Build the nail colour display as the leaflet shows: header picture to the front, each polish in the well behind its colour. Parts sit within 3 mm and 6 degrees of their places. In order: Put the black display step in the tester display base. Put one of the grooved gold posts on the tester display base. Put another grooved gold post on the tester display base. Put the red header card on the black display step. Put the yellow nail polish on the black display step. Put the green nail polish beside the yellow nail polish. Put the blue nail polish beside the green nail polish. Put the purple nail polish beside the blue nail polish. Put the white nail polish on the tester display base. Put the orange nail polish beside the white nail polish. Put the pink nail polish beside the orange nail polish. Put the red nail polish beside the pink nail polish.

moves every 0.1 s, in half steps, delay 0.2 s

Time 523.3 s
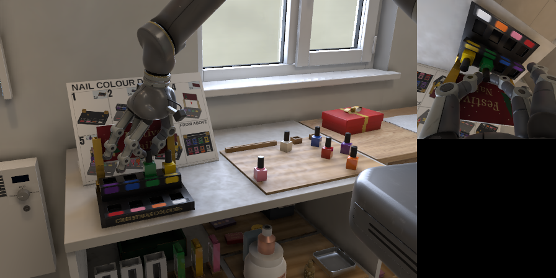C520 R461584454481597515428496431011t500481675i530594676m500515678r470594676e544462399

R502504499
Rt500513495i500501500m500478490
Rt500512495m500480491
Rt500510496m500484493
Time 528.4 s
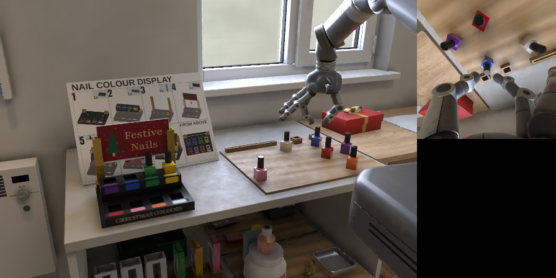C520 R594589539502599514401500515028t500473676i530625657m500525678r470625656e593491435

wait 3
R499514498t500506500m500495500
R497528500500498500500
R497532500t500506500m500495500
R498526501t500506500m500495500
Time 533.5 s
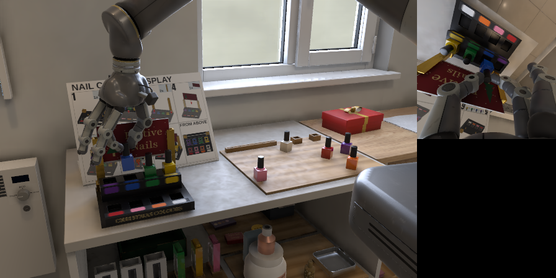C520 R449578450489599507430497429010t500484675i530595676m500517678r470595676e535471399

hold
hold
hold
hold
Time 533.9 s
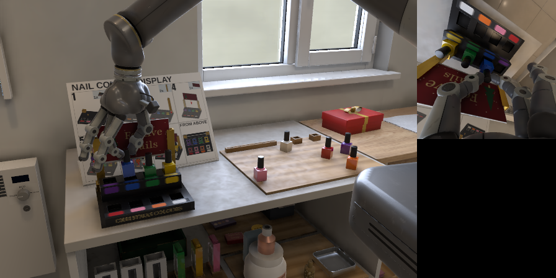C520 R449580450488599507430497429010t500484675i530595676m500517678r470595676e535471400

hold
R504498499500498503500
R509498499498498504500
R507500500
R503508498
R500514500
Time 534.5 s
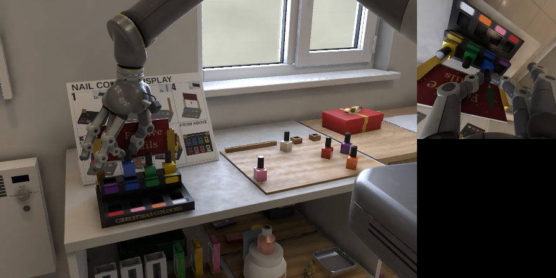C520 R450580450486599507430495428010t500484675i530595676m500517678r470595676e537470400

R500516500
R501516502t500525488m500458475r500499501
R500518500
R500512500
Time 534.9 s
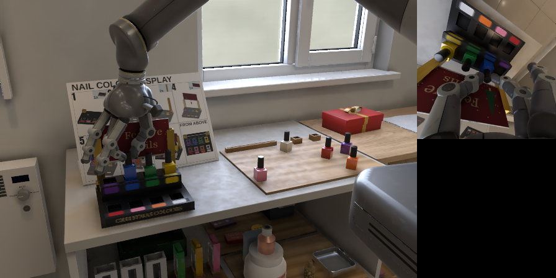C520 R450583450486599506430495428010t500484675i530595676m500517678r470595676e536471401

hold
hold
Rt500513495m500477490
Rt500501500m500499500
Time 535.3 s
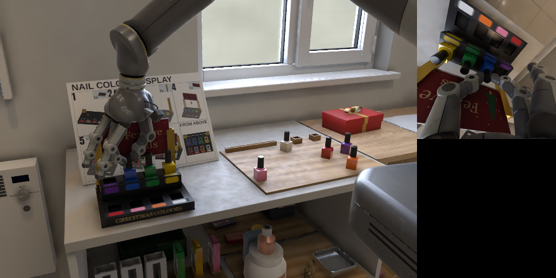C520 R450585450486599506430495428011t500483675i530595676m500518678r470594676e536472401

Rt500499500m500501500
Rt500497500m500502500
Rt500496500m500503500
Rt500492500i500508496m500506500r500509496
Rt500491500i500517491m500506500r500519490
Rt500494500i500523486m500503500r500520489
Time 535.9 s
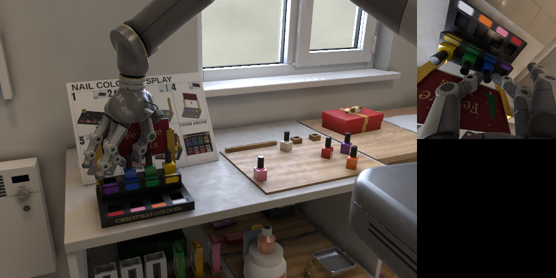C520 R450585450486599506430495428019t500479676i530596676m500522678r470596676e536472401

Ri500519487r500516489
Ri500512491r500510492
R500490500i500508493r500509492
R500470500i500505495r500511490
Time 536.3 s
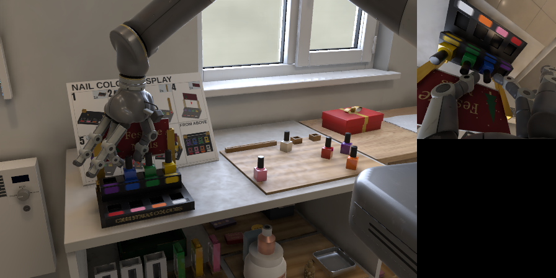C520 R450585450486599506430495428028t500473676i530619662m500525678r470615665e536472401

R508450501
R521434502r500509492
R546442506i500502499r500505496
R578466513500504500500r500505496
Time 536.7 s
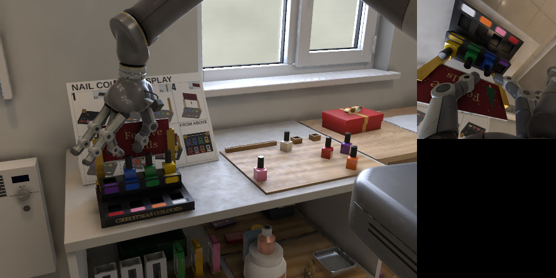C520 R452575450486599507430495428028t500473676i530623657m500525678r470621661e540467399

R599488518500508500500
R606496521500510500500r500501499
R606500521499512498500
R604500522499516498500
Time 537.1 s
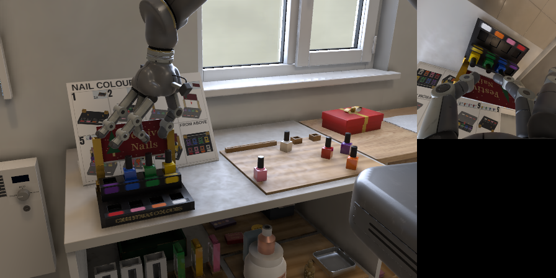C520 R472571454485599508427495432028t500473676i530625657m500525678r470624658e553456398

R601502524500520497500
R603502527500520497500
R601502529499520498500
R604502532499520498500
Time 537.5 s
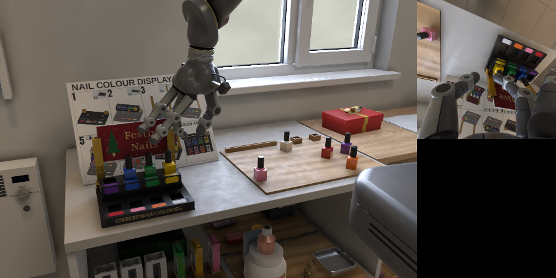C520 R495571460488599510418496443028t500473676i530625657m500525678r470623658e564449396

R601504531500520497500
R599506533500522497500e525488494
R600506534500522497500e525492497
R598506538500520497500e527496503
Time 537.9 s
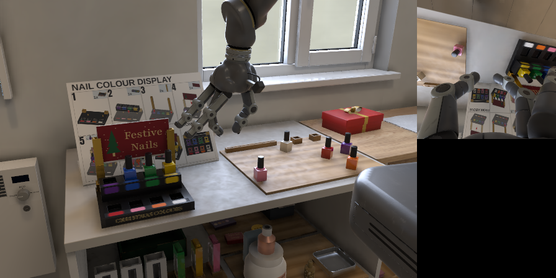C520 R518572467490599512410496457028t500473676i530625657m500525678r470623658e572445394

R599508540499520498500
R596508542499520498500
R596508545500520497500
R596510545500522497500
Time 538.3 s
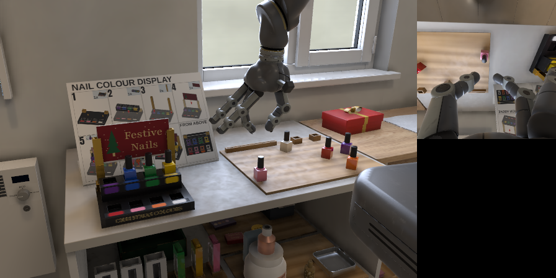C520 R540574476493599513404497471028t500473676i530625657m500525678r470623658e579445396

R594510546500522497500
R595510548502520499500
R595512550502520499500
R591514553499520498500
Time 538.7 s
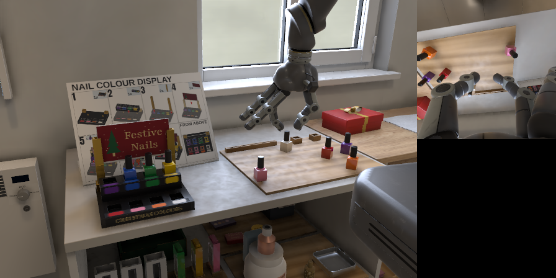C520 R561576486497599514401498487028t500473676i530625657m500525678r470623658e584447401

R590514554499520498500
R588514555502522499500
R588512555502520499500
R588514558500518497500
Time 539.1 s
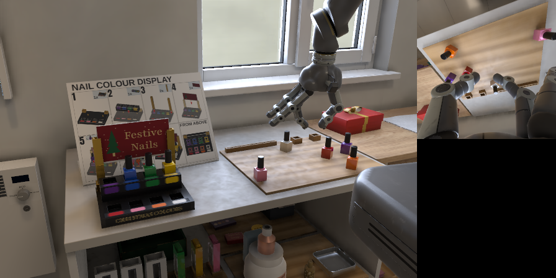C520 R581579498499599514400499504028t500473676i530625657m500525678r470623658e590453409

R586516559500516497500
R584518560502512499500
R583516561502508499500
R576516559502506499500
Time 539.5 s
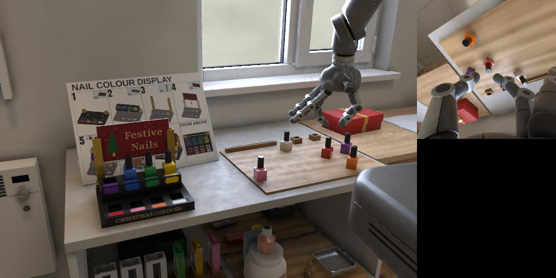C520 R600582512502599513401500516028t500473676i530625657m500525678r470623658e597462418

R557522545
R531530522
R510526507
Re492504503
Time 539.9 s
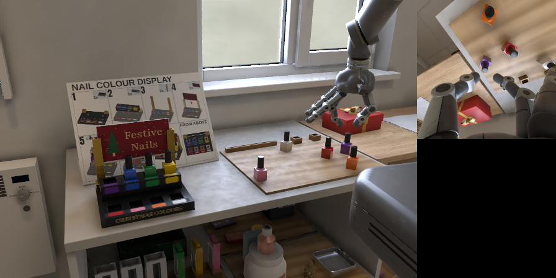C520 R613588521503599513402500518028t500473676i530625657m500525678r470623658e603472425

hold
hold
R502500499
hold
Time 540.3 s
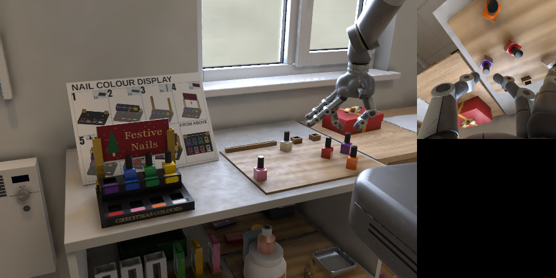C520 R613589522503599514402500518028t500473676i530625657m500525678r470623658e602473426

hold
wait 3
R500514500t500505500m500495500
R500528500498500501500
R500534500m500495500
